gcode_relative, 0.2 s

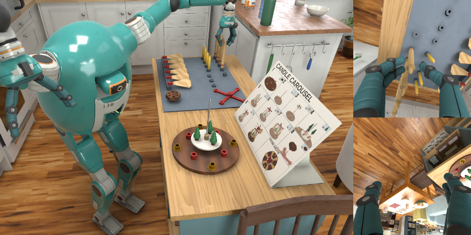R 334 -387 339, 34 0 -94, 0 100 0, 126, tips 0 -75 146, 12 74 147, -12 74 147. L 291 690 177, 0 -1 -100, -54 -84 1, 28, tips 0 23 146, 12 -22 146, -12 -22 147. Base. Camera 901 -633 728, -46 66 -60, 82 58 1

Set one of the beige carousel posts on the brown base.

T2 G91 G1 X-0.3 Y0.0 Z-20.6 A0.0 B0.0 C0.0 S28.6
